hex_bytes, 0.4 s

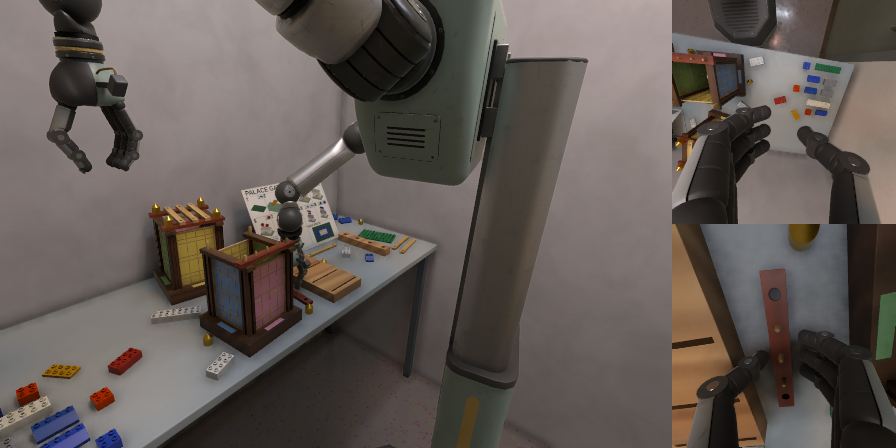R -121 581 972, 1 100 -1, -70 0 -72, 33, tips 0 -26 145, 23 25 146, 0 24 146, -23 25 146. L -379 112 565, 0 100 1, -57 1 -82, 31, tips 0 25 145, 23 -23 147, 0 -23 147, -23 -24 147. Base. Camera 604, 1 34 94, 100 -4 0

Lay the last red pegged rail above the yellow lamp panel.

7FC7FE83F800800800C988008338058007D28018007CA7FF8007D07FF800800800800800800C28800800800800800800800800800800800800800800800
